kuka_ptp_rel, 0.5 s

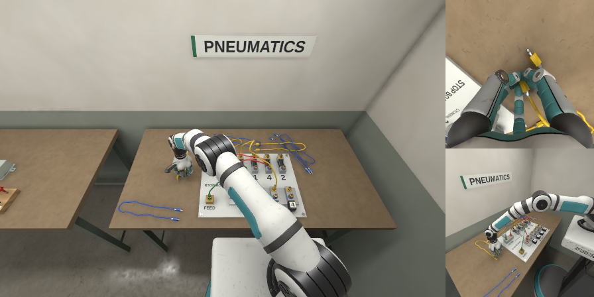R joints -36 75 56 5 55 34, 582 405 25, -12 0 -99, 99 -3 -12, 13, tips 0 -7 146, 10 -1 145, 12 13 145, -12 14 145, -10 -1 146. Torso joints 842. Base. Camera 20 190 933, 64 0 -77, 0 -100 0

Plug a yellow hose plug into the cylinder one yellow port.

PTP_REL {A1 0.17, A2 0.79, A3 -0.34, A4 0.52, A5 -0.55, A6 -0.56}
GRIP(13.9)
SET_thumb({thumb_x 0.0, thumb_y -7.8, thumb_z 3.7})
SET_index({index_x 11.5, index_y -1.0, index_z 6.1})
SET_middle({middle_x 6.8, middle_y 7.5, middle_z 4.8})
SET_ring({ring_x -7.2, ring_y 7.9, ring_z 4.8})
SET_little({little_x -12.5, little_y -0.9, little_z 6.3})
